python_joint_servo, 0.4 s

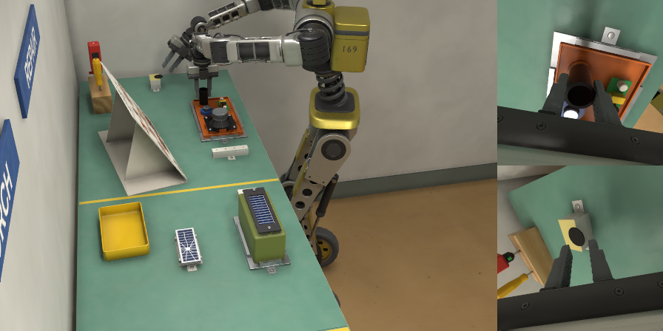R joints 68 52 -88 75 -104 33 -82, 618 -310 80, 60 21 -77, -73 -25 -64, 24. L joints 78 -15 -103 52 87 -76 -3, 444 -126 61, 0 0 -100, -95 -32 0, 33. Torso joints 451. Base. Camera 63 1925 1090, 8 -83 -54, -99 -11 1
right.servo_j([1.194, 0.914, -1.534, 1.305, -1.818, 0.568, -1.429])
right.gripper.move(0.024)
left.servo_j([1.369, -0.263, -1.796, 0.912, 1.520, -1.320, -0.047])
left.gripper.move(0.033)
torso.move(0.451)
base.move(0.000, 0.000, 0.000)

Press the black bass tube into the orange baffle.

left.servo_j([1.357, -0.267, -1.800, 0.900, 1.514, -1.312, -0.052])
left.gripper.move(0.023)
